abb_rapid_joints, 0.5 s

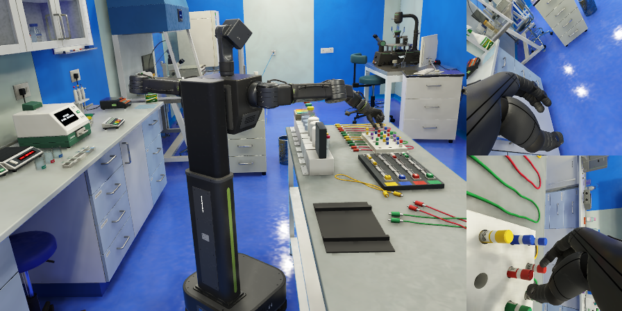R joints 88 36 -111 52 50 -58 37, 693 -429 70, -10 -57 -82, 98 -18 0, 16, tips 13 19 105, 13 59 105, 5 37 63, -8 34 55, -18 33 50. L joints 78 126 -87 133 57 -62 66, 281 532 134, 0 0 -100, -67 -74 0, 36, tips 13 -15 105, 20 -64 105, 6 -64 105, -8 -34 55, -18 -33 50. Torso joints 744. Base. Camera -1220 -1184 614, 69 64 -32, 66 -75 -6
T_ROB_R: MoveAbsJ [88.4,35.5,-111.1,52.2,50.0,-57.8,37.5], vmax, fine, tool0;
T_ROB_R: g_MoveTo 16.0;
T_ROB_R: Set_thumb [12.9,19.5,104.8];
T_ROB_R: Set_index [12.8,59.3,105.3];
T_ROB_R: Set_middle [5.5,36.9,62.6];
T_ROB_R: Set_ring [-8.2,33.9,55.3];
T_ROB_R: Set_little [-18.3,32.9,49.6];
T_ROB_L: MoveAbsJ [78.3,126.2,-86.7,133.3,56.7,-62.1,66.0], vmax, fine, tool0;
T_ROB_L: g_MoveTo 35.9;
T_ROB_L: Set_thumb [12.8,-15.1,104.7];
T_ROB_L: Set_index [20.0,-63.6,105.5];
T_ROB_L: Set_middle [5.7,-63.5,105.2];
T_ROB_L: Set_ring [-8.2,-34.3,54.9];
T_ROB_L: Set_little [-18.3,-33.1,49.7];
Set_torso [744.0];
Set_base [0.0,0.0,0.0];

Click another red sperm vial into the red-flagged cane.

T_ROB_R: MoveAbsJ [86.0,34.6,-110.9,50.1,49.0,-56.0,38.5], vmax, fine, tool0;
T_ROB_R: g_MoveTo 3.2;
T_ROB_R: Set_thumb [12.5,28.3,104.7];
T_ROB_R: Set_index [13.3,50.5,105.2];
T_ROB_R: Set_middle [5.5,35.9,62.6];
T_ROB_R: Set_ring [-8.2,33.9,56.3];
T_ROB_R: Set_little [-17.9,33.0,48.7];
T_ROB_L: Set_thumb [12.6,-15.1,104.9];
T_ROB_L: Set_middle [5.7,-64.4,105.5];
T_ROB_L: Set_ring [-8.2,-34.3,55.0];
T_ROB_L: Set_little [-18.1,-33.1,49.7];
Set_base [-0.1,-0.1,0.0];
